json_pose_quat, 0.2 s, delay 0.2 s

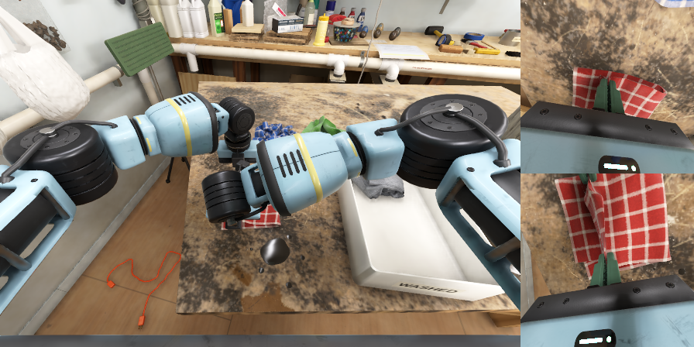R 460 56 31, 41 0 -91, 1 -100 0, 3. L 601 59 28, 0 0 -100, 0 -100 0, 3. Base. Head 0 47. Camera 184 0 482, 68 0 -73, 0 -100 0
{"right": {"position": [0.460, 0.056, 0.031], "rotation": [0.001, 0.978, 0.004, 0.208], "gripper": 0.003}, "left": {"position": [0.601, 0.059, 0.028], "rotation": [0.001, -1.000, 0.001, 0.001], "gripper": 0.003}, "base": [0.000, 0.000, 0.000], "head": [0.000, 0.821]}

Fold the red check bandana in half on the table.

{"right": {"position": [0.459, 0.057, 0.031], "rotation": [-0.006, 0.978, 0.004, 0.208], "gripper": 0.000}, "left": {"rotation": [0.006, -1.000, 0.001, 0.001], "gripper": 0.000}, "head": [0.000, 0.823]}
